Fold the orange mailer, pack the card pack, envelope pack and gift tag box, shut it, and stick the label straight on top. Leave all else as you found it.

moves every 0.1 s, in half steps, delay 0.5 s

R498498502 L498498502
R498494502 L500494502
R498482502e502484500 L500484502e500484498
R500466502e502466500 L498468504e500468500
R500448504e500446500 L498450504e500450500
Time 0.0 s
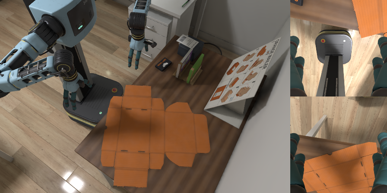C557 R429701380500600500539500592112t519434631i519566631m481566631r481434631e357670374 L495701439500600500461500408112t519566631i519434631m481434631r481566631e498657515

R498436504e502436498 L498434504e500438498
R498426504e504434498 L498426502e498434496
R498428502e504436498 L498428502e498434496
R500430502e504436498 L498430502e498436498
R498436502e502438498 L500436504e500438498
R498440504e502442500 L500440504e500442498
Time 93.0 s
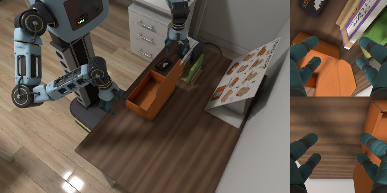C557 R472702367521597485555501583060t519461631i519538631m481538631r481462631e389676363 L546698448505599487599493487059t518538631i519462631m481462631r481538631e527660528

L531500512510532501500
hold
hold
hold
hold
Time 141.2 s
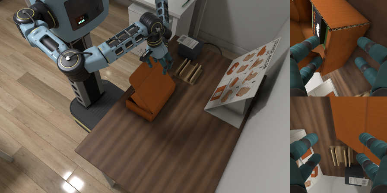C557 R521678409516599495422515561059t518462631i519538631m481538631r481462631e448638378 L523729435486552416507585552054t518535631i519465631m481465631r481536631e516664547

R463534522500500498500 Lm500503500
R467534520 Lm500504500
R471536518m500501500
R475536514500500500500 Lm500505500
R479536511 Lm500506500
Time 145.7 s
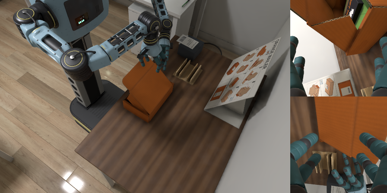C557 R512684411509599494417511554060t518462631i519538631m481538631r481462631e443641373 L527709438492524403500597524112t519566631i519434631m481435631r481567631e504668557

hold
hold
R496498498
hold
hold
hold
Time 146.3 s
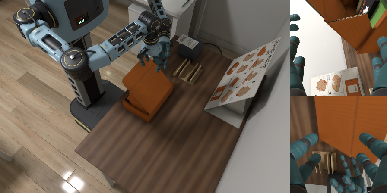C557 R512683411509599494417511554060t518462631i519538631m481538631r481462631e444641373 L527706438494518402499598519112t519566631i519434631m481435631r481565631e501671558

hold
R492502501 L479498491
R488506501500502500500 L463498482500498500500e488516497
R484508501 L450498475e482522495
R482508501 L450498471500496500500
R482508503 L462498468
R482510505 L474498466
R484510503500502500500 L486500463
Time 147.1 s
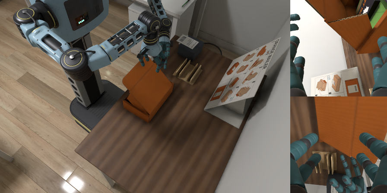C557 R511683411509599494417511555060t518462631i519538631m481538631r481462631e443641372 L526706437494518402499598519112t519566631i519434631m481435631r481565631e500672558

R484510503 L492502462
R482508503 L496504470
R482508503 L501506480
R482508503 L503510488
R484508503 L503512492
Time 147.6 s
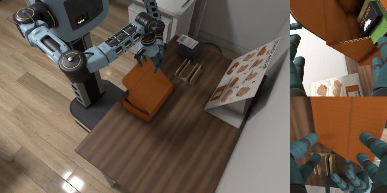C557 R508685412509599494417511555060t518462631i519538631m481538631r481462631e442642371 L519706431496518402498598518112t519566631i519434631m481435631r481565631e500675555

R488506501 Lr500502499
Lr500505498
R496502498 L500504496r500507497
Lr500509497
R498500498500502500500 Lr500510496
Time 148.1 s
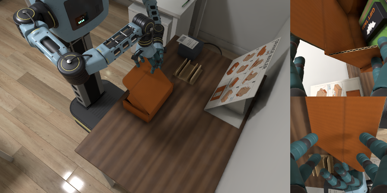C557 R506687413509599494418511556060t518462631i519538631m481538631r481462631e440644370 L519707426496518402498598518112t519566631i519434631m481435631r481562632e502677551

Lr500512496
Lr500513495
Lr500514495
Lr500515494
Lr500516494
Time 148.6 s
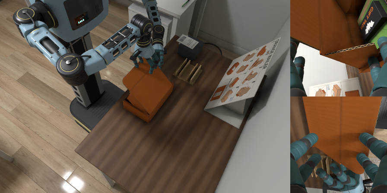C557 R505688413509599494418511556060t518462631i519538631m481538631r481462631e440644369 L519708426496519402498598519112t519566631i519434631m481435631r481559633e502678551

Lr500517493
Lr500518493
Lr500519492
hold
Lr500520491
Lr500521491
Lr500522490
R496504502 Lr500522489
R490514505 Lr500523488
R485522509
R481528511 Lr500524488
R481532511 L500506500500500500500r500525487
R483534509498500498500 Lt500498501r500526487
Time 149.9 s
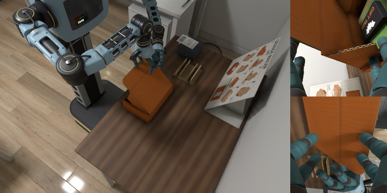C557 R505688413509599494418511557060t518462631i519538631m481538631r481462631e440644369 L519707426496518402499598518112t519566631i519434631m481435631r481561633e502678551

R486536507i500502500 Lr500526486
R492538505498498496500m500502500 Lt499495502r500527486
R496540500498500496500 Lt499493502r500528485
R500542498498500494500i500503500 Lr500529485
R504542496496500494500i500502500m500502500 Lt499492503r500530484
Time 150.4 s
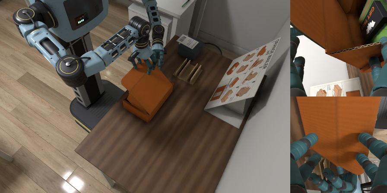C557 R502692414509599494418511557058t518462631i519537631m481537631r481462631e439647369 L519707426496518402499598518112t519569630i519434631m481435631r481561633e502678551

R509540491496500494500 Lt499492503r500530483
R513536489496500494500 Lt499491503r500531482
R517534487496500494500 Lt499491503r500532482
R519532485496500494500 Lt499491503r500532481
R523528482496500494500m500499500 Lt499491503r500533481
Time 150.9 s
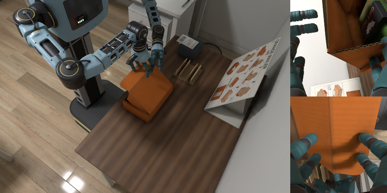C557 R501700415511599492419513556060t518462631i519538631m481538631r481462631e438650369 L519707426496518402500598518112t519568630i519434631m481435631r481561633e501678551

R525524480496500494500i500499500 Lr500533480
R529520478496500494500m500499501 Lr500534480
R525516480m500499501 Lr500534479
R517510487498500496500i500498501m500498501 Lr500534478
R509506491 Lt500496501
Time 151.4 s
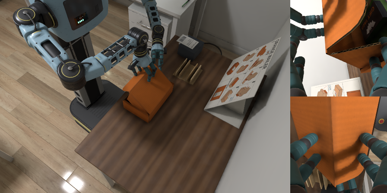C557 R504706413514599490419517556061t518462631i519539631m481540631r481462631e438652370 L519707426496518402500598518112t518566631i519434631m481435631r481561633e501678551

Ri500497501m500497500 Lt500498501r500534477
Rm500497500 Lr500534477
Ri500497500m500496500 Lt501500501r500534476
Ri500497500
Ri500496500 Lt501500500r500534476
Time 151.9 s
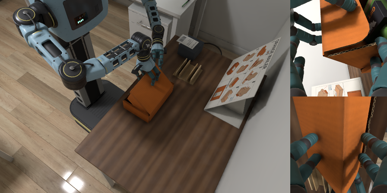C557 R508709410516598489419520556062t518462631i519540631m481540631r481462631e438653370 L519707425496518402500598518111t518561632i519434631m481435631r481563633e501678551

Rm500496500 Lt500501500r500534477
Lt500501499
Lt500501499r500534478
L502510504502508504500t500501499r500534478
L506510506505522510500
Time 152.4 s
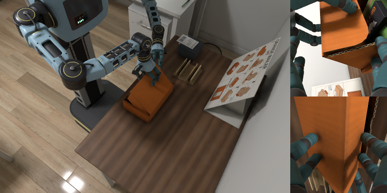C557 R508709410517598488419520556061t518462631i519539631m481539631r481462631e438653370 L519707425495518402500598518112t519562633i519434631m481435631r481564631e501678550

Ri500496499 L509510507507534512500
L508510505509542511500t500501500r500534478
Rm500496499 L506510506509546507500r500534479
L506510506508548505500r500533480
Ri500497500 L504510506508548505500r500532481e541498447
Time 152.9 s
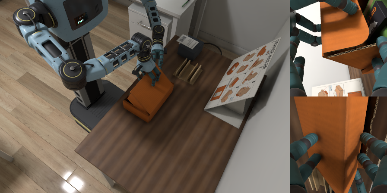C557 R508709410517598488419520556060t518462631i519538631m481538631r481462631e438653370 L519707425493517402500599517112t519564631i519434631m481435631r481564630e502678550

Rm500497500 L504510504510548505500r500532481
R500506498500500498500 L502510504510548503500r500532481
R498518500498500496500e498500498 L502510502508550503500
R494530502493500490500 L500510502508542503500
R490536505487500481500m500498500
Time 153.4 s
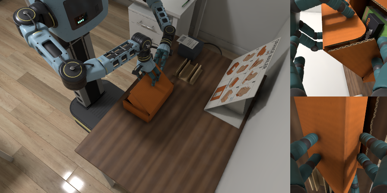C557 R508709410517598488419520555059t518462631i519537631m481537631r481462631e438653370 L520707426464520409501598521112t519565631i519434631m481435631r481564631e509678542

R485534509485500479500i500498501 Lr500532478
R479528513487500481500 Lr500532478
R475522518 L496506506r500533478
R471514518500500498500 L501496510r500533477
R469510520506500506500t500504499i500495499m500495500r500506500 L507486518
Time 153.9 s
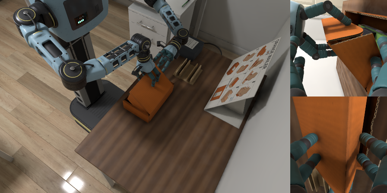C557 R508712410519597486420524555060t518462631i519538631m481537631r481462631e438654370 L520706427436523426506597524112t519565631i519434631m481435631r481564633e516677530

R469510522509500511500t500508500i500490499m500491500r500512500 L514482527r500531477
R471514522509500513500 L518480533
R473522520509500513500t500507500i500492499m500492499r500510499 L518476533r500489506
R477528514509500513500t500507499i500492499m500492499r500510499 L514478525r500479513
R481532511509500511500t500504499i500499499m500498499r500506499 Lr500479513
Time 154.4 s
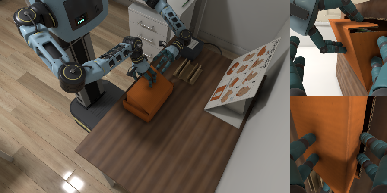C557 R504717413528594480423535553063t518459631i519538632m481538631r481459631e436656369 L520706427434523428507597524112t519565631i519434631m481435631r481567631e516677530

R486528507507500510500t500501500i500503500m500502500r500502500 Lr500485509
R490520505t500497500i500506500m500506500r500499500
Ri500506501m500506501 Lr500496502
Rt500497500i500505501m500505501r500498500
Rt500496501i500507501m500507501r500495501 Lr500499500
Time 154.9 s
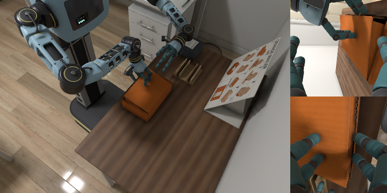C557 R499720417520597486420525555043t518468631i519527630m481527630r481468631e435658370 L524702433434523428506596526112t519565631i519434631m481435631r481577625e517674534

Rr500495500
Rr500494501 L498500500
Rt500499500
Rr500498501
Rt500498500r500501500
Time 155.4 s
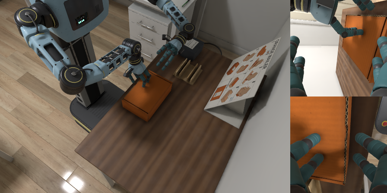C557 R497723418517598488420521556052t518465631i519533631m481533631r481466630e435659370 L524701433434523428506596526112t519565631i519434631m481435631r481566631e517674534

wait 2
R500460498t500512500i500488500m500488500r500511500 L503476518500502494500t500489500i500512500m500511500r500488500
R504426496502506500500t500512500r500512500 L510456533499506488500
R505416488502516498500t500512500i500488500m500488500r500512500 L514452535499510478500t500489499i500511499m500510499r500489499
R505436480504528498500t500506498i500491498m500491498r500509498 L514466523498514470500t500490499i500511499m500509499r500490499
R506460468506536498500t500517494i500474491m500474491r500526491 L513484509500518462500t500489500i500512500m500510500r500489500
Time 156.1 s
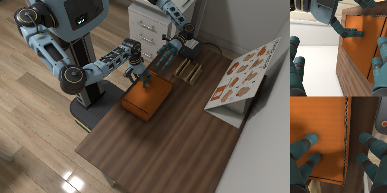C557 R498724418517598488420521556060t518462631i519538631m481538631r481461631e435659370 L524701433434523428506596526112t519565631i519434631m481435631r481565631e517674534

R507476461508544497500t500504499i500493498m500493498r500506498 L514494499499520456500t500489500i500512500m500511500r500489500
R509484457508546497500t500511498i500484495m500484495r500516495 L512500495499520454500t500495500i500506500m500510500r500495500
R507488459508548495500t500493503i500511504m500511504r500490504 L512502493499520452500t500496500i500504500m500504500r500495500e519480485
R507488459506548496500 L510502495499520452500t500499500m500500499r500499500
R507488459506548496500 L512500495499520452500t500495500i500508500m500505500r500493500
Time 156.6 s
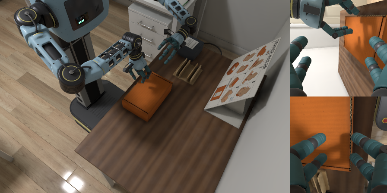C557 R499712416517598488425521563032t518476630i519524631m481524631r481475631e435655368 L527695438434531432519595524084t519549631i519450631m481448631r481550631e519669537

R507488459508548495500 L510502495499520454500t500499500i500501500m500501500r500499500
R507488459508548495500 L512502495499520454500m500502500r500499500
R507488457508548495500 L510502493499520452500
R507488457506548496500 L510502495499520452500t500501500
R507488457508548495500 L510502495501520452500
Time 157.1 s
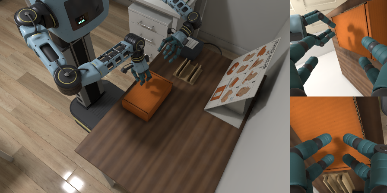C557 R501709407515598488450518585025t518479630i519519630m481519630r481480630e432655366 L530696438438551441551584519066t519541631i519459631m481457631r481542631e522666534

R507488459508550495500 L510502495499520454500
R507488459508550497500 L510502495499520454500
R507490459506548498500 L510502493499518454500
R507488459506548498500e498492496 L510502495499518452500
R507488459506548496500 L510502495499520452500
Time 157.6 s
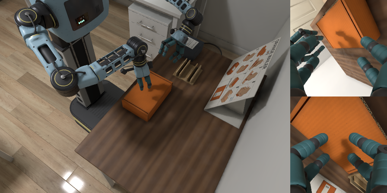C557 R503706399514598488481514597030t518477631i519523631m481523631r481477631e430656365 L533697437450569448578562509064t519540631i519460631m481460631r481540631e524663533

R507488459508548495500 L510502495499520452500
R507488457508548495500 L510502495499520452500
R507488457508548495500 L510504495499520454500
R507488459508548495500 L510504495499520454500
R507488459506548496500 L510504495499520454500
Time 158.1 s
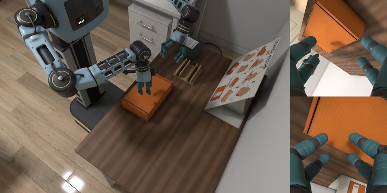C557 R505704391511599489516509598030t518477631i519523631m481523631r481477631e429655364 L536698436469583453594534497064t519540631i519460631m481460631r481540631e525661533

R505488462506546496500 L508504495499520452500
R504492472504534496500 L508504495499520452500
L508504497499520452500
L510504497499520454500
L510506497499520454500
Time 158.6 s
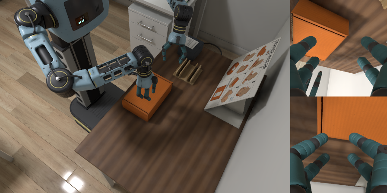C557 R507702382511599491548503588030t518477631i519523631m481523631r481477631e429655363 L539699435490589456598502483064t519540631i519460631m481460631r481540631e525660533

R498498500500500500500 L510506497499520454500
L510506495499520452500
L510506495499520452500
L508506495499520452500
L508506497499520454500
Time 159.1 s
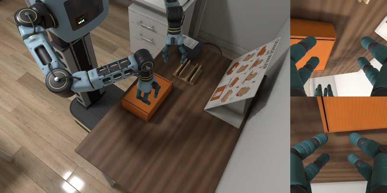C557 R508701378511599491563500578030t518477631i519523631m481523631r481477631e428655363 L542701434514588455590470469064t519540631i519460631m481460631r481540631e525659535

L510504497499520454500
L510506497499520454500
L510506497497518456500
L504504498498514466500
hold
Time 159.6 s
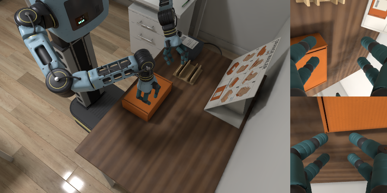C557 R508701378511599491563500578030t518477631i519523631m481523631r481477631e428655363 L545702433535580451571443458064t519540631i519460631m481460631r481540631e524660537

hold
hold
hold
hold
hold
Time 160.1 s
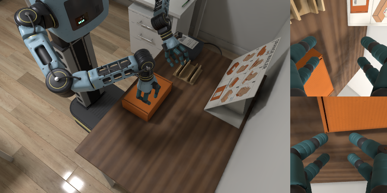C557 R508701378511599491563500578030t518477631i519523631m481523631r481477631e428655363 L547703432550567445546426451064t519540631i519460631m481460631r481540631e522661539

hold
R496498502
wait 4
B496506503
B488516509
B479527515
B471537520
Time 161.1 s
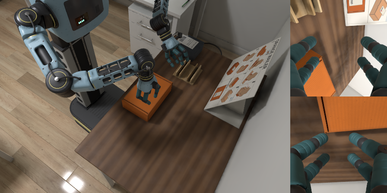C557 R508701378511599491563500578030t518477631i519523631m481523631r481477631e428655363 L547703432551566445545425451064t519540631i519460631m481460631r481540631e522661539

B465544524
B462548527
B461549528
B463547526
B467543523
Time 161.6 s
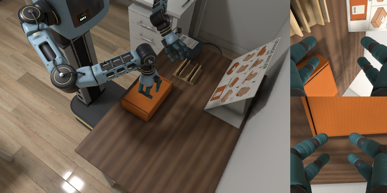C557 R511701394511599492560500580030t518477631i519523631m481523631r481477631e433655376 L549703450553566447546425452064t519540631i519460631m481460631r481540631e520661557

B472536520
B480526515
B488515509
hold
hold
